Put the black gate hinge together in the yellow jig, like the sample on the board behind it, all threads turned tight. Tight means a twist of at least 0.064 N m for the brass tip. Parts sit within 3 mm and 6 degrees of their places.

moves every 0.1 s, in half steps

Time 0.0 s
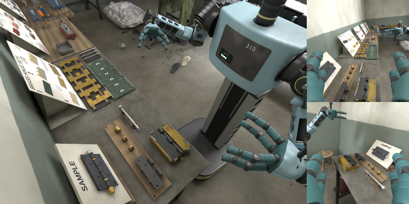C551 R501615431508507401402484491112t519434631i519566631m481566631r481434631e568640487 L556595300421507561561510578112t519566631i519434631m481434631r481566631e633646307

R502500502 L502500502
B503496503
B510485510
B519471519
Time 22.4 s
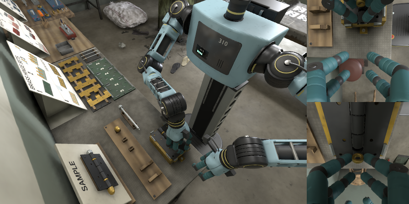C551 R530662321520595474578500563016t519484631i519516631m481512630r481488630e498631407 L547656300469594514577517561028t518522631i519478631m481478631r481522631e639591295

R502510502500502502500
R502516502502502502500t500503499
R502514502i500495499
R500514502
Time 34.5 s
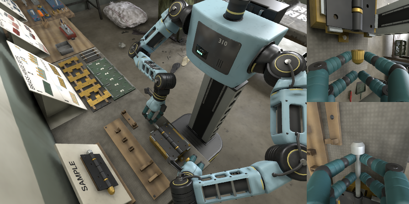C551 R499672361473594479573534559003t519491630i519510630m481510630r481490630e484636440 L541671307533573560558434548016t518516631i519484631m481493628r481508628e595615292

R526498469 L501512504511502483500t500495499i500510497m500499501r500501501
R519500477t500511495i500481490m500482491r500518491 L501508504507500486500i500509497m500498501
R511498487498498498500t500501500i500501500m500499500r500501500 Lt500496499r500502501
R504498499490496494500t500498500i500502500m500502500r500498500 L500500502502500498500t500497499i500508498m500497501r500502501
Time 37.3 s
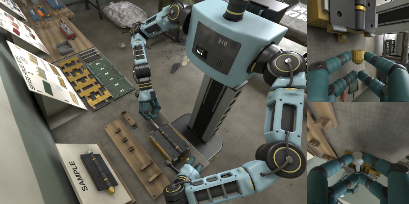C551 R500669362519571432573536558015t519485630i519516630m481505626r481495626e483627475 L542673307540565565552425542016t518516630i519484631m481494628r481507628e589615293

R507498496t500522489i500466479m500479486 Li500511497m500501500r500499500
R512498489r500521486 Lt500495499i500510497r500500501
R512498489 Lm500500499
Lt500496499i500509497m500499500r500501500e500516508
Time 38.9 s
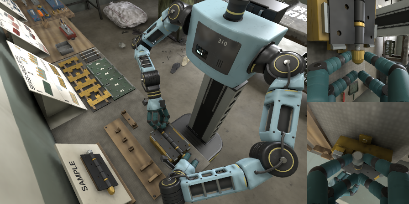C551 R510669349519571432573536558015t519485630i519516630m481505626r481495626e486637461 L538673311540565565552425542016t518516631i519484631m481494628r481507628e588619295

L496500509498500502500t500494498i500511496m500502499r500498499
R502500500506500492500 L498498509491500514500t500495498m500501500r500499500
R500498498513500485500 L501496504478500530500i500510496
R495500497522500472500 L505496505462500550500t500496499i500510497m500500501r500500501
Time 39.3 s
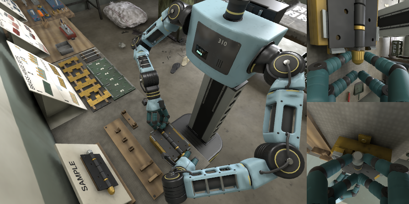C551 R510669349521573435574531559015t518485630i519516630m481505626r481495626e485637460 L537673312536570561556431546016t518516630i519484631m481493628r481508628e591618294

R495498495528500463500 L507496505449500565500t500495499m500501500r500499500
R492500494535500455500 L508496506443498574500i500510496
R492500494536500453500 L508496506440500579500
R492502494536500453500 L508496506439500582500t500496499i500507498m500499500r500501500
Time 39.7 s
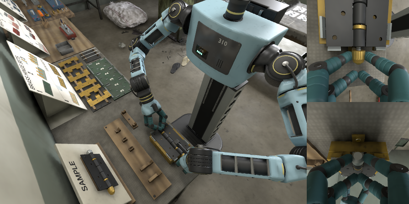C551 R509669348539577449578502562015t518485630i519516630m481505626r481495626e482635452 L538673312502594534575476562016t518517631i519485631m481493629r481508629e612612291

R492502494536500453500 L508498506439500582500i500506498m500498500r500502500
R491504496536500453500 L508500506438500580500t500497499i500505499m500498501r500503501
R493504495534500453500 L508500508442502577500
R495504497527500465500 L506498509458502559500t500495499i500507498m500501500r500499500
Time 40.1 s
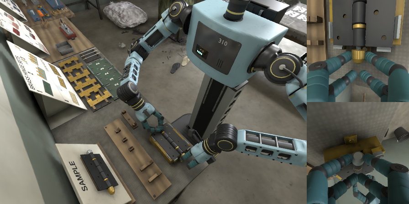C551 R507669347561572467573465558015t518485630i519516630m481505626r481495626e482635442 L538673312454589494571541558016t518517631i519484631m481491629r481510630e632604293

R498502498517500478500 L504498509475504536500i500508497
R500502500509500488500 L501498506486502520500
R500502502505502493500 L501500504489500513500t500497499i500507498m500499500r500501500
R500502502505502493500 L499498506491500512500i500505498m500497500r500502500
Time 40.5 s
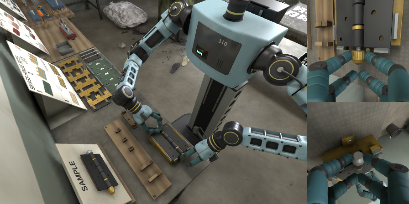C551 R507669347567569471570456556015t518485630i519516630m481505626r481495626e482635439 L538673312442581487565555553016t518517631i519484631m481492629r481509629e637602295

L496500511492502512500t500498499i500504499m500497501r500503501e513520511
R500500502505500493500 L499500506492500512500i500503499m500497501r500503501e522538526
L504500501t500497499i500505498m500499500r500501500e529534526
L507500496495498505500t501495499i500508497m500503499r500497499
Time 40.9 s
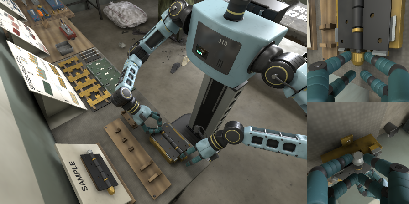C551 R507669347569567473569452555015t518485630i519516630m481505626r481495626e482634437 L537673313438577484562560550017t518517631i519484631m481489630r481512630e640605298

L503500497t501494498i500510496m500505498r500495498
Li500511496m500505498r500495498
Lt500495498i500510496m500502499r500498499
Li500508497
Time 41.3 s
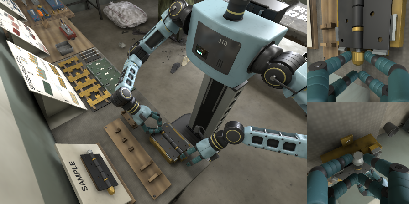C551 R507669347569567473568452555015t518485630i519516630m481505626r481495626e483634437 L537673312437576483561562550016t519516631i519484631m481493628r481508628e641607299

R503500503498500502500 L502500500503500495500t500497499i500506498
R503500503494500510500 L502500498512500483500t500499500i500501500
R505498505486500518500 L501500494527500467500t500501500i500498500m500498500r500502500
R508498506476500530500 L500500492547500446500t500503500i500496500m500496500r500504500
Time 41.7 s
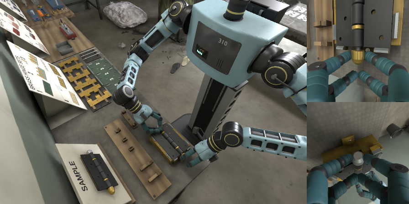C551 R507669347565570469571459557015t518485630i519516630m481505626r481495626e482634439 L538673312447584490567549555019t519518631i519482631m481492628r481509628e639607298

R510498508470500538500 L497498495563502432500t500505500i500495500m500495501r500505501
R510498510465500545500 L494494501573504424500
R510498510463500545500 L493494504578504421500t500501500i500498500m500492501r500507501
R510500510463500545500 L493494504578502419500m500492502r500507502
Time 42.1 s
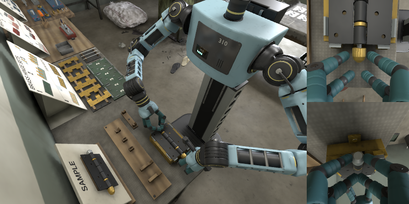C551 R508669347548576457577486562015t518485630i519516630m481505626r481495626e482635448 L538674311480595523577500564027t519522631i519478631m481487629r481514629e625618296

R510500510463500545500 L493496504578500419500m500492502r500507502
R512502509463500545500 L495498503576500419500t499500500e344530509
R512502509465500543500 L497500503571498422500t500495500i500506500m500503501r500497501e350504508
R510502508469500536500 L498498502559498433500t500495500e371490509
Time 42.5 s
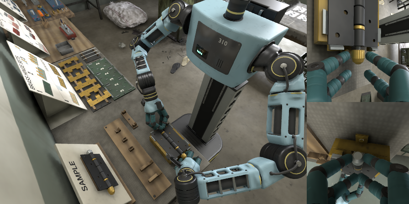C551 R509669348526575439576523560015t518485630i519516630m481505626r481495626e483636457 L538674312525569568559434547021t519519631i519481631m481482631r481518631e600625297

R508500506479500525500 L498498500539498454500t500495500r500496500e410484508
R505500503494500508500 L500496500509498488500t500497499i500506498m500505498r500494498
R500500500508500490500 L502496502482498520500t500492497i500514494m500513495r500487495
R497500497520500473500 L506496501457500553500t500490496i500518492m500515493r500484493
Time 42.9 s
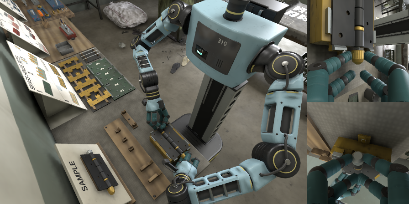C551 R509669349524574437576527560015t518485630i519516630m481505626r481495626e484636459 L538673312528564571554428544016t519516631i519484631m481491629r481508629e592622296

R495500495530500460500 L507496503443500573500t500492497i500515494m500510496r500490496
R492500494535500455500 L507496503435500585500t500491497
R490500494536500453500 L507496503434500587500t500492498i500513496m500503499r500497499
R491502496536500453500 L509496502434500587500i500511496
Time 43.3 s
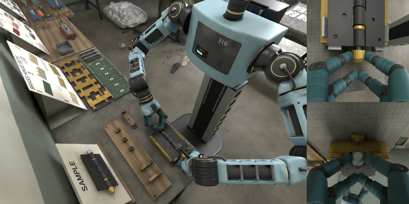C551 R508669348543576452578495562015t518485630i519515630m481505626r481495626e482635452 L538674312491591541576480562015t519516631i519485631m481493628r481506628e616616293

R493502495536500453500 L509498504434500587500t500493498i500510497m500502500r500498500
R493504495537500455500 L509498502434500587500t500493498i500508497m500501500r500499500
R493504495533500458500 L507498505437502582500t499494498i500507498m500499500r500501500
R493504497528500463500 L506496507447504572500t499495499i500505499m500498501r500502501
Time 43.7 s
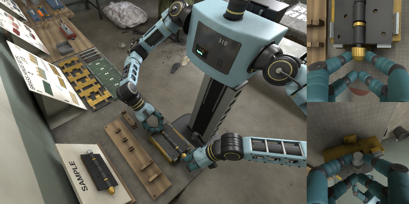C551 R507669347562571467573463558015t518485630i519516630m481505626r481495626e482634442 L538674310447585504570541558016t519517631i519485631m481492628r481507628e636603295

R496504499520500473500 L505494511463504552500t499497499i500503499
R500502500508500490500 L503494512488504519500t500499500i500501500m500501500r500499500
R503500503494500510500 L499494506513502485500t501501500i500500499m500500499r500500499
R508498506479500525500 L496496501537500455500t501504500i500498500m500498500r500502500
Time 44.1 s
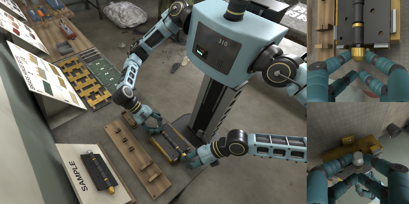C551 R507669347565570470571458556015t518485630i519516630m481505626r481495626e482634439 L538674311441580500567550555019t519518631i519483631m481492628r481508629e640599296

R508498508472500537500 L496496501552500433500t500506499i500495499m500493500r500507500
R510498510467500542500 L495496503564502422500t500505500i500495500m500490502r500511502
R510500510465500545500 L494494508569502417500t499502500i500497500m500491502r500510502
R510500510463500545500 L493494506571502416500t500499500m500493502r500507502e362578488
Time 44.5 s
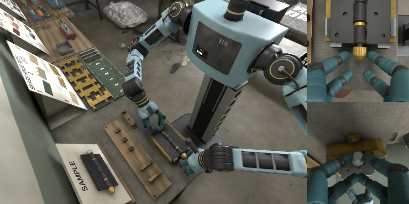C551 R508669347547576456578488562015t518485630i519516630m481505626r481495626e481634447 L538674311480592532577495564028t519523631i519479631m481482630r481518630e627610293

R510500510463500545500 L495494505571502414500r500504501e347564496
R512502509461500546500 L495496503568502413500t500499500m500497501r500503501
R512502509463500545500 L495498503565502415500t500495500i500505500m500504500r500496500
R510502508468498538500 L497500503555502426500
